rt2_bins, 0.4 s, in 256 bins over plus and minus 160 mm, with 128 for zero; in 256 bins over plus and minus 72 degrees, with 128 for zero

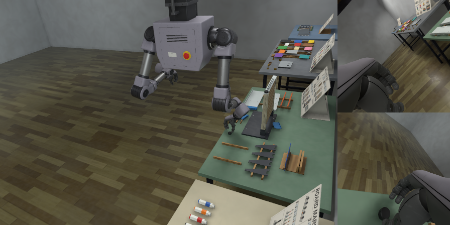R 245 -181 30, 0 0 -100, 50 86 0, 41, tips 15 19 124, 23 75 125, 5 75 125, -11 40 66, -27 37 59. L 350 306 295, 26 10 -96, -96 12 -24, 25, tips 15 -27 124, 22 -67 125, 5 -66 125, -11 -40 66, -27 -38 59. Base. Camera -1293 -675 1095, 73 47 -49, 49 -87 -10

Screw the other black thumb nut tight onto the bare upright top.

0 128 128 115 129 129 129 147 128 128 128 128 128 128 128 128 128 128 128 128 128 128 128 128 128 128 128 128 128 189 128 128 128 128 128 128 128 128 128 128 128 128 128 128 128 128 128 128
